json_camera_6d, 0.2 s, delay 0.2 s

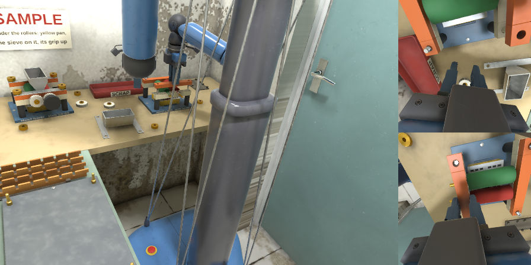R -104 -216 1185, -11 85 51, -52 -49 70, 21. L -257 -205 1192, -12 85 51, 15 53 -84, 29. Base. Camera 572, 12 -85 -51
{"right": {"position": [-0.104, -0.216, 1.185], "rotation": [-0.849, 0.186, -0.495, -0.516, -0.493, 0.700], "gripper": 0.021}, "left": {"position": [-0.257, -0.205, 1.192], "rotation": [0.981, 0.023, 0.193, 0.153, 0.525, -0.837], "gripper": 0.029}, "base": [0.000, 0.000, 0.000]}

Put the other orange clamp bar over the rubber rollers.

{"right": {"position": [-0.105, -0.209, 1.189], "rotation": [-0.849, 0.186, -0.495, -0.516, -0.494, 0.700], "gripper": 0.000}, "left": {"position": [-0.257, -0.205, 1.191], "rotation": [0.981, 0.022, 0.193, 0.153, 0.525, -0.837], "gripper": 0.029}, "base": [0.000, 0.000, 0.000]}
